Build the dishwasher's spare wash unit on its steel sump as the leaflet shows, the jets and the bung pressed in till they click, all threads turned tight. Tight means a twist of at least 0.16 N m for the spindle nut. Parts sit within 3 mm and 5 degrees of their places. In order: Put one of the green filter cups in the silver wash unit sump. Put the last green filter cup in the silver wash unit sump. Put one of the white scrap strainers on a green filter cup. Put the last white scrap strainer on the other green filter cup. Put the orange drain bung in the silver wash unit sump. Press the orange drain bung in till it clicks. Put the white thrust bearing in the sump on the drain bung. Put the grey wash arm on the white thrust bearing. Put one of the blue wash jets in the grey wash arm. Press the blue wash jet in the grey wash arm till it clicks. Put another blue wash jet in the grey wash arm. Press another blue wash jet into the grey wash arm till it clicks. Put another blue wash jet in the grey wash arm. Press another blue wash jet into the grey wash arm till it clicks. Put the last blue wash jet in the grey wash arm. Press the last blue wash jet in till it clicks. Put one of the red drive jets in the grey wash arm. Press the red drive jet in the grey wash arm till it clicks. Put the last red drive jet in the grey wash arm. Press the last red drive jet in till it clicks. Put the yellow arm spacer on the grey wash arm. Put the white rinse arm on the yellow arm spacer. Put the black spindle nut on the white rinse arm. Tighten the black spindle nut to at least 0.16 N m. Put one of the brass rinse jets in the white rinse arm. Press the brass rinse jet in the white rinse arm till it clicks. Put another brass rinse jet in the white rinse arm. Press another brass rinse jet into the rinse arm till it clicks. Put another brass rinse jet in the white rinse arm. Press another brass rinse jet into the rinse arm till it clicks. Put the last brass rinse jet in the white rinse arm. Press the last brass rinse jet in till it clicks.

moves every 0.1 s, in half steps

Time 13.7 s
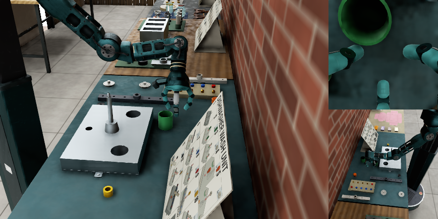C530 R511666539500600500511500599059t500463652i533519652m467519652e447609556

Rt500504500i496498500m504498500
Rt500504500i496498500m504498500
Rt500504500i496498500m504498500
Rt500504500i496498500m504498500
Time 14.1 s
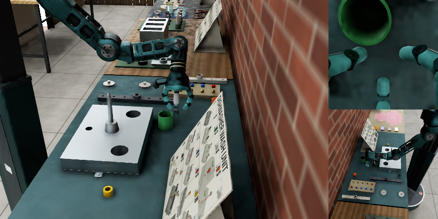C530 R511666539500600500511500599050t500467652i529517652m471517652e447609556

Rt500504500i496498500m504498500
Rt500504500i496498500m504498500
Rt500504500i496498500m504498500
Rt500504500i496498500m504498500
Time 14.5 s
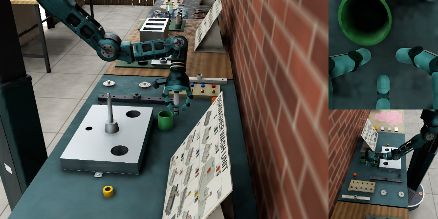C530 R511666539500600500511500599039t500473652i524514652m476514652e447609556

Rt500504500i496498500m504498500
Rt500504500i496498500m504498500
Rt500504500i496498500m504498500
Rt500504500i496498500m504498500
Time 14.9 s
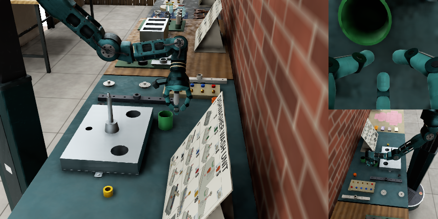C530 R511666539500600500511500599029t500478652i520511652m480511652e447609556

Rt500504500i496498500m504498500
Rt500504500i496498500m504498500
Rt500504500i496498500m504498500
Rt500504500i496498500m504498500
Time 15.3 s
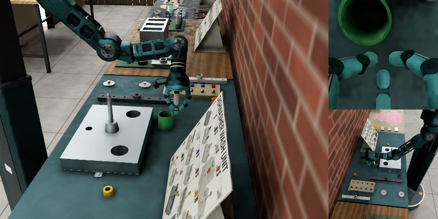C530 R511666539500600500511500599019t500483652i515509652m485509652e447609556

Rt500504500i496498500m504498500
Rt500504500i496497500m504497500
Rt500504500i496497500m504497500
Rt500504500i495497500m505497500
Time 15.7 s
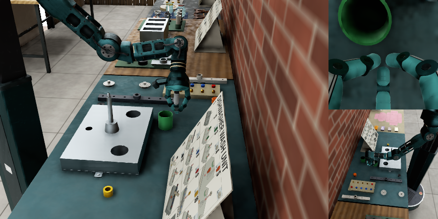C530 R511666539500600500511500599010t500487652i511507653m489507653e447609556

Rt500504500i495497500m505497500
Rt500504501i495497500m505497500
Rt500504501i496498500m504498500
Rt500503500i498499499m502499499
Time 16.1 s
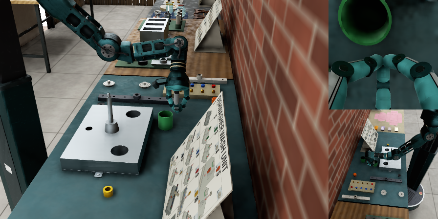C530 R511666539500600500511500599000t500491653i507504654m493504654e447609556

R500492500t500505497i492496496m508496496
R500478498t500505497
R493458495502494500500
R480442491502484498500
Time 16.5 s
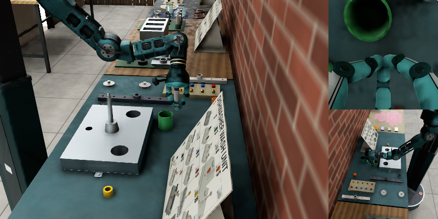C530 R511661538500600500510500600000t500492653i507504654m493504654e446609555

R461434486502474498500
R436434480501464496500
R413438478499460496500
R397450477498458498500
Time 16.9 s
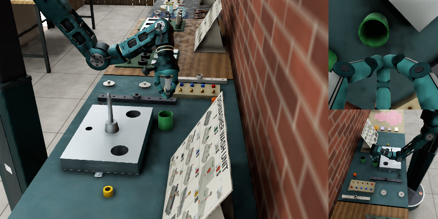C530 R499647535503600501487500599000t500492653i507504654m493504654e435618553

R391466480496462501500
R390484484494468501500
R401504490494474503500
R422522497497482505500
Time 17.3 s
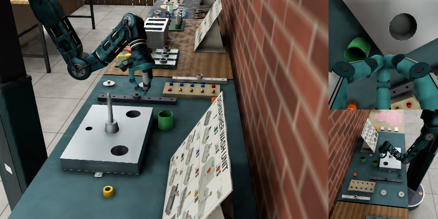C530 R477643531504600498464503593000t500492653i507504654m493504654e417627553

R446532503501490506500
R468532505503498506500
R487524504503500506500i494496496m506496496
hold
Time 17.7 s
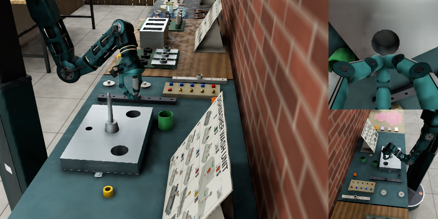C530 R469648532500600499460501592000t500492653i507504654m493504654e408630553

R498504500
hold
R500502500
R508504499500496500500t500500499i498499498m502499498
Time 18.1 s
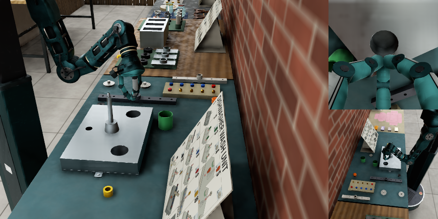C530 R468649532500600500460500592000t500492653i507504653m493504653e408630553

R522508498500490500500t500485501i512507501m488507501
R540512495500480502500t500472500i527516500m473516500
R558514492498472502500t500469500i531518500m469518500
R573518490498464502500t500477499i523513499m477513499
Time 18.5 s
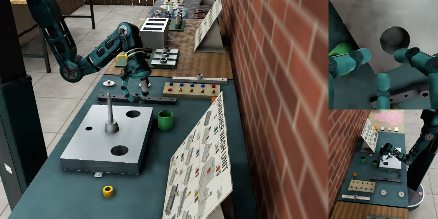C530 R476650531498600499448500585048t500467653i528516654m472516654e413629552

R587520489500458500500
R587520489502458498500
R580516491502462498500
R564512493501470496500i499500500m500500499
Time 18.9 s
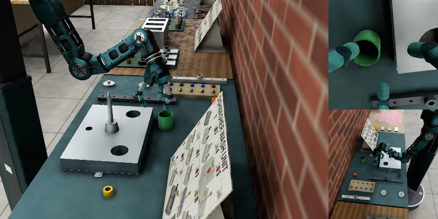C530 R493654529498600499426499567073t500455653i539523653m461523653e422625550

R546508494501480496500m501500500
R526506498501488496500
hold
R502502500
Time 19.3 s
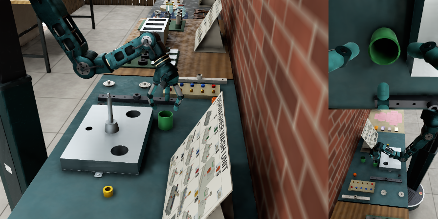C530 R500655528500600500419500559072t500455653i538522653m462522653e426623549

hold
hold
R498518500
R496532501
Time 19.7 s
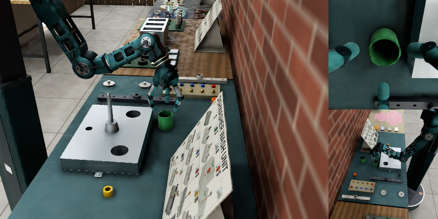C530 R500656528500600500419500559072t500455653i538522653m462522653e425624549

R496544503
R498546502
R500538500
R500526500
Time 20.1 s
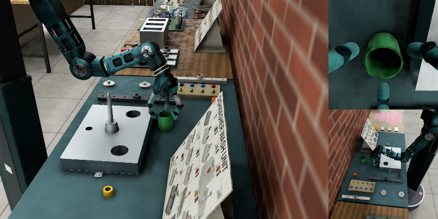C530 R500665528500600500419500559072t500455653i538522653m462522653e423625549

R500514500
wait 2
Rt500503500i497498500m503498500
Rt500505500i495497500m505497500
Rt500505500
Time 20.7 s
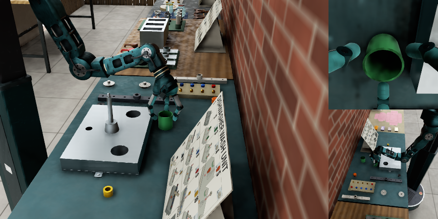C530 R500666528500600500419500559069t500457653i537521653m463521653e422625549

Rt500505500i495497500m505497500
Rt500506500i495497500m505497500
Rt500506500i495497500m505497500
Rt500506500i495497500m505497500
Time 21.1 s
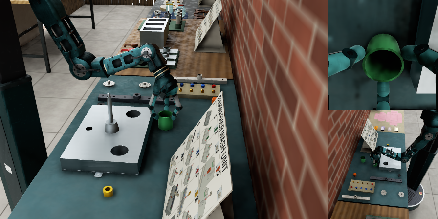C530 R499666528500600500419500559054t500465653i530518653m469518653e422625549

Rt500501500i499499500m501499500
Rt500505498i493496497m507496497
Rt500511497i486492495m514492495
R500500500t500515495i482490493m518490493
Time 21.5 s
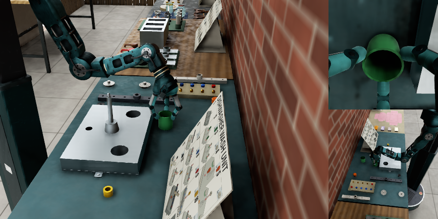C530 R500666528500600500419500559051t500466653i529517652m471517652e422625549

R500484500
R502462498
R500438498
R492420499498500500500
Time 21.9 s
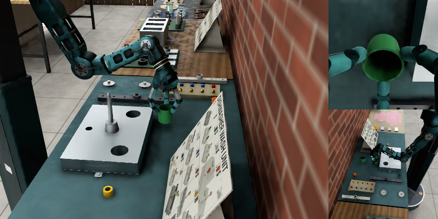C530 R499656528501600500419501559050t500467652i529517652m471517652e424624549

R464412502
R433418509
R403450514
R387484517502500502500
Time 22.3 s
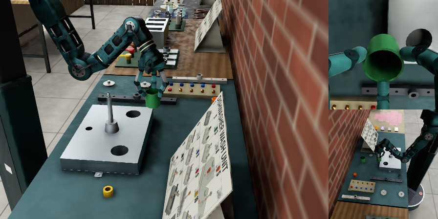C530 R484642530501600499419502559050t500467652i529517652m471517652e421626549

R395512516
R415526512
R444534507
R470532505
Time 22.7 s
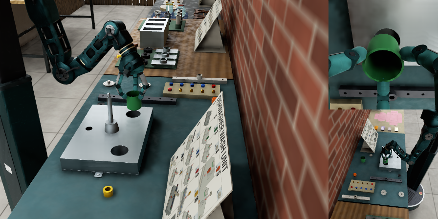C530 R470646532501600500419501559050t500467652i529517652m471517652e405631552

R488520502
hold
hold
R500502500
R500504500
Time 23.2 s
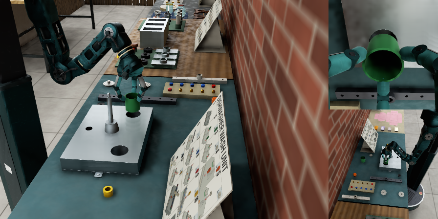C530 R468648533500600500419500559050t500467652i529517652m471517652e402631552

R500516500
R500526500
R500526500
R500520500
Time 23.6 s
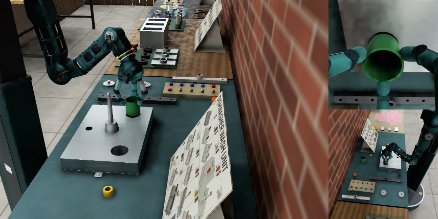C530 R468652533500600500419500559050t500467652i529517652m471517652e400632553

R500516500
R500514500
R500510500
hold
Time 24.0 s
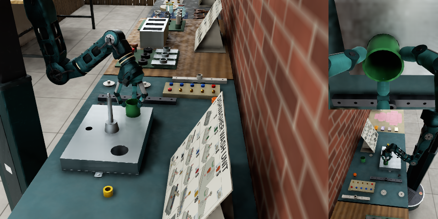C530 R468655533500600500419500559050t500467652i529517652m471517652e398632553

hold
hold
R500514500
R500526500
R500538500
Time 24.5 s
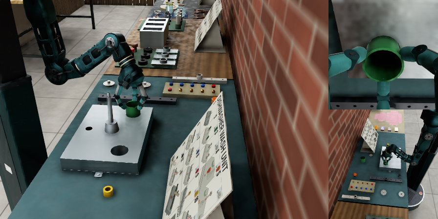C530 R468658533500600500419500559050t500467652i529517652m471517652e397632553

R500540500
R498536500
R500526500
R500516500
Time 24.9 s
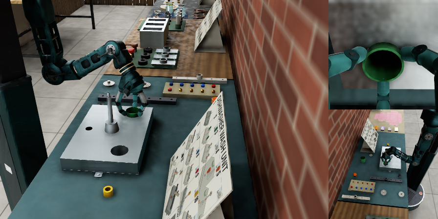C530 R468665533500600500419500559050t500467652i529517652m471517652e394632554

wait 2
Rt500510497i487492496m512493496
Rt500503499i496497499m504498499
Rt500499500i501500500m499500500
Rt500499500i501501500
Rt500499500i502501500m499501500
Rt500498500i502501500m498501500
Rt500494500i505503500m495503500
Rt500491500i509505500m490506500
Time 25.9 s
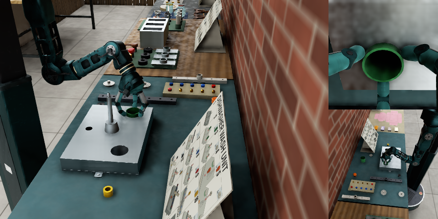C530 R468665533500600500419500559057t500462653i531518652m469518652e394632554

Rt500493500i510506500m490506500
Ri509505500m491505500
Rt500499500m494503500
Ri504502500
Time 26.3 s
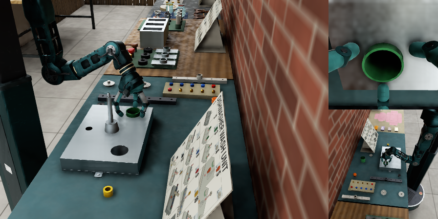C530 R468665533500600500419500559076t500456653i541524652m459524652e394632554

R500500500i502501500
R500486500m499500501
R504468501i498499501m502499501
R517454507i496498500m504498500
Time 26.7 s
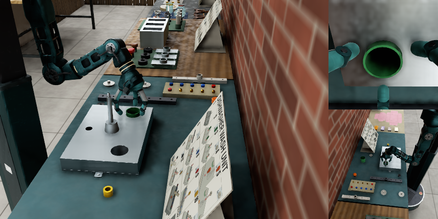C530 R468661533500600500419500559078t500456653i542525652m458525653e395632554

R535450514
R562460530500502502500
R583474549503502504500
R594488565
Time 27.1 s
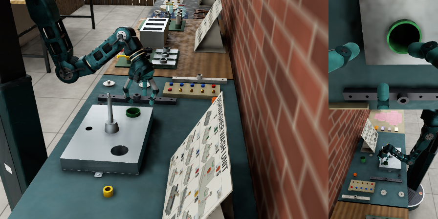C530 R480653539499600500420499560073t500456653i539523652m461523652e410630553

R596496575502502500500
R591504584
R584506589
R574508591
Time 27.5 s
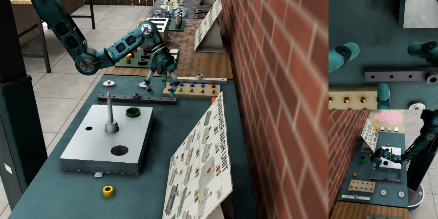C530 R499653555499600501420498561073t500456653i539523652m461523652e426623559

R564510591500498498500
R550510583
R538508569498498498500
R525506553
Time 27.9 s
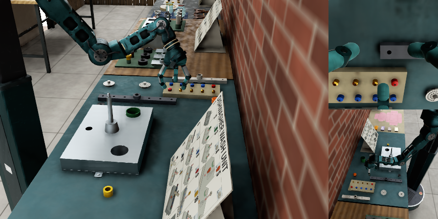C530 R510654573499600500420499560073t500456653i539523652m461523652e436617567

R516506536499498496500
R507504517
hold
hold
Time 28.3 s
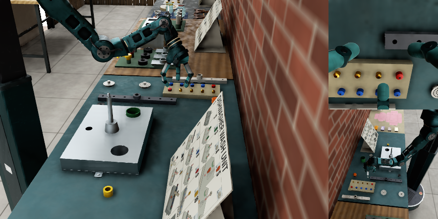C530 R513655577500600499419501559073t500456653i539523652m461523652e437615570

R500502500
hold
B503500493
B508500481
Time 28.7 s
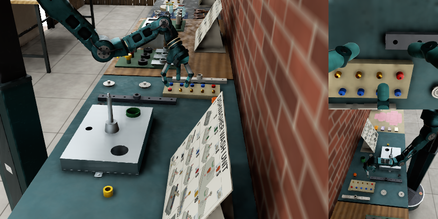C530 R513655576501600500420501560073t500456653i539523652m461523652e437615570

R502502498 B513500466
B518499453
B523499442
R502504500 B527498433
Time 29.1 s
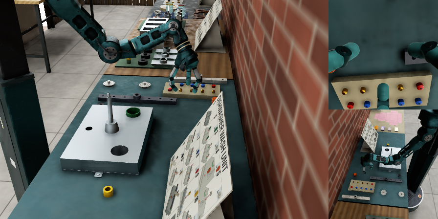C530 R523655562501600500429501570073t500456653i539523652m461523652e446615567

B529498427
R499502498 B530498423
B531498423
B531498423
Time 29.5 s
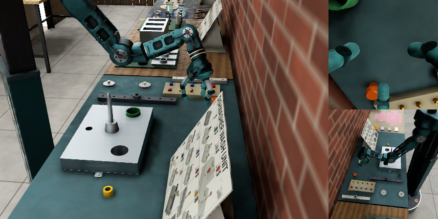C530 R533655538500600499447501584073t500456653i539523652m461523652e459615560

B529498427
B526498433
R500502500 B523498442
B519499454
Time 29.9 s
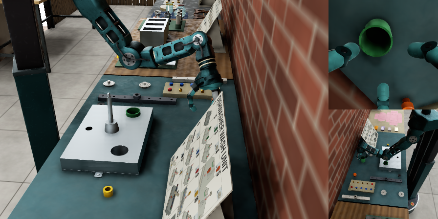C530 R538655516500600499463501593073t500456653i539523652m461523652e469615551

B514499467
R500500503 B508499480
hold
R497500503500500500500
